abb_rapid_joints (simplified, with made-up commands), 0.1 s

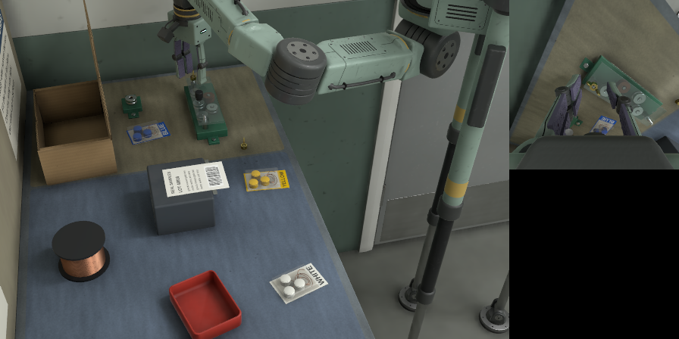R joints -59 100 79 99 -102 -99 73, 726 76 66, 0 0 -100, -91 41 0, 44. Torso joints 579. Base. Camera 213 1277 895, 22 -72 -66, -96 -29 0
MoveAbsJ [-58.9,100.2,79.0,98.5,-101.7,-99.3,73.0], v10, fine, tool0;
g_MoveTo 43.7;
Set_torso [578.9];
Set_base [0.0,0.0,0.0];

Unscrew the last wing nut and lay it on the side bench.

MoveAbsJ [-58.8,99.3,78.0,98.6,-101.0,-100.4,103.6], v40, fine, tool0;
Set_torso [577.6];
